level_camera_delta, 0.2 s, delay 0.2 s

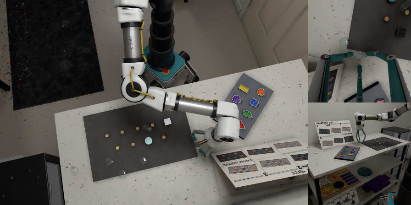R 209 1199 187, -17 99 -1, 9 2 100, 48, tips 0 -30 200, 27 15 200, -26 15 200. Base. Camera 1242, -1 95 31, 100 1 0

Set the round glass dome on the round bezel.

R496518500494498499501t500500500i500500500m500500500 B500500500
